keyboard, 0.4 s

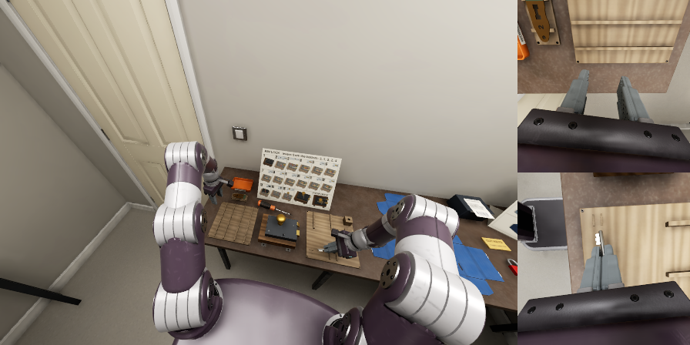R 308 785 306, -43 89 15, 10 -12 99, 5. L -214 714 534, -1 100 0, -38 0 -92, 43. Base. Camera 1746, 0 70 71, 100 0 0

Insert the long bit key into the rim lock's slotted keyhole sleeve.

R> a13 r42 w56 i2 e9 l23 x5 L> a1
